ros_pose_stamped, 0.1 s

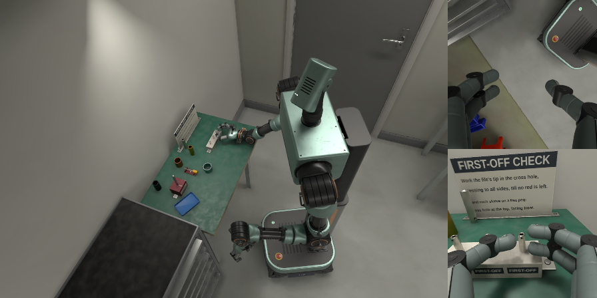R 445 -523 58, 90 -43 -10, -43 -90 0, 12, tips 0 -15 130, 12 14 131, -12 14 131. L 347 262 129, -2 3 -100, -83 -55 0, 59, tips 0 39 146, 12 -37 146, -12 -38 147. Base. Camera 304 676 1533, 6 -58 -81, -99 6 -12
right_pose: {position: {x: 0.4453, y: -0.5233, z: 0.0585}, orientation: {x: 0.724, y: -0.166, z: 0.653, w: 0.146}}
right_gripper: {position: 0.0121}
right_thumb: {thumb_x: 0.0000, thumb_y: -0.0154, thumb_z: 0.1296}
right_index: {index_x: 0.0115, index_y: 0.0139, index_z: 0.1309}
right_middle: {middle_x: -0.0115, middle_y: 0.0137, middle_z: 0.1308}
left_pose: {position: {x: 0.3473, y: 0.2623, z: 0.1293}, orientation: {x: -0.881, y: 0.472, z: 0.017, w: 0.009}}
left_gripper: {position: 0.0591}
left_thumb: {thumb_x: 0.0000, thumb_y: 0.0387, thumb_z: 0.1458}
left_index: {index_x: 0.0115, index_y: -0.0374, index_z: 0.1464}
left_middle: {middle_x: -0.0115, middle_y: -0.0376, middle_z: 0.1469}
base: {forward: 0.0000, left: 0.0000, turn_left: 0.000}

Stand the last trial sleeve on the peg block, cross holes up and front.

right_pose: {position: {x: 0.4429, y: -0.5220, z: 0.0695}, orientation: {x: 0.724, y: -0.165, z: 0.653, w: 0.146}}
right_gripper: {position: 0.0119}
right_thumb: {thumb_x: 0.0000, thumb_y: -0.0149, thumb_z: 0.1297}
right_index: {index_x: 0.0115, index_y: 0.0138, index_z: 0.1310}
right_middle: {middle_x: -0.0115, middle_y: 0.0138, middle_z: 0.1308}
left_pose: {position: {x: 0.3475, y: 0.2622, z: 0.1293}, orientation: {x: -0.881, y: 0.472, z: 0.017, w: 0.009}}
left_gripper: {position: 0.0598}
left_thumb: {thumb_x: 0.0000, thumb_y: 0.0390, thumb_z: 0.1458}
left_index: {index_x: 0.0115, index_y: -0.0377, index_z: 0.1464}
left_middle: {middle_x: -0.0115, middle_y: -0.0375, middle_z: 0.1468}
base: {forward: -0.0001, left: 0.0000, turn_left: 0.000}
